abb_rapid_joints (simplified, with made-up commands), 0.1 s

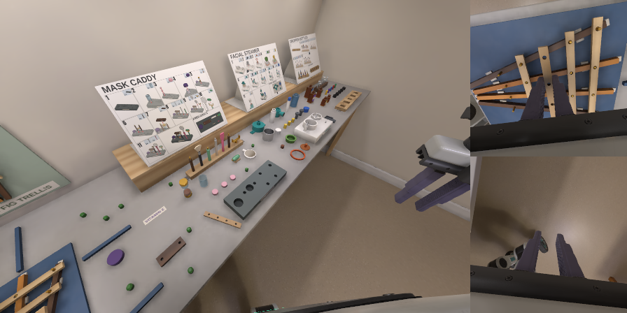R joints 73 103 -64 122 98 -96 -121, 289 -462 198, 1 0 -100, -62 -79 0, 30. L joints 97 141 -108 125 -95 79 -66, 130 514 62, 8 -11 -99, 78 63 -1, 15. Torso joints 354. Base. Head -7 45. Camera 151 -10 545, 70 -9 -71, -13 -99 0
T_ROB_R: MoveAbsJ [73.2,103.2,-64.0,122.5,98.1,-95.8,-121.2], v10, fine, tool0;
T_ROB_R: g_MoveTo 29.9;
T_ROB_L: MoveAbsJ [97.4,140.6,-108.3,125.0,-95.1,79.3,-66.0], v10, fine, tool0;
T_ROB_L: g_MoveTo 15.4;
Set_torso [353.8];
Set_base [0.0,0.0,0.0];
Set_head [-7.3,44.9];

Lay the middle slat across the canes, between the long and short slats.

T_ROB_L: MoveAbsJ [97.5,141.0,-108.9,124.9,-95.3,78.5,-66.6], v30, fine, tool0;
T_ROB_L: g_MoveTo 0.2;
Set_base [0.1,0.0,0.0];
